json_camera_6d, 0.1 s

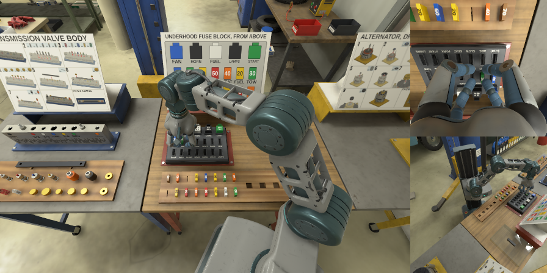R -85 15 692, -1 58 82, -71 -58 40, 29, tips 0 -24 157, 24 0 156, 0 24 156, -23 0 156. Base. Head 29 54. Camera 676, 0 -58 -81
{"arm": {"position": [-0.085, 0.015, 0.692], "rotation": [-0.703, 0.574, -0.419, -0.711, -0.579, 0.400], "gripper": 0.029, "thumb": [0.000, -0.024, 0.157], "index": [0.024, 0.000, 0.156], "middle": [0.000, 0.024, 0.156], "ring": [-0.023, 0.000, 0.156]}, "base": [0.000, 0.000, 0.000], "head": [0.505, 0.950]}

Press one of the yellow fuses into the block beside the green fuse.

{"arm": {"position": [-0.065, 0.053, 0.664], "rotation": [-0.704, 0.577, -0.414, -0.710, -0.575, 0.406], "gripper": 0.021, "thumb": [0.000, -0.019, 0.155], "index": [0.016, 0.000, 0.153], "middle": [0.000, 0.017, 0.153], "ring": [-0.015, 0.000, 0.153]}, "base": [0.000, 0.000, 0.000], "head": [0.505, 0.950]}
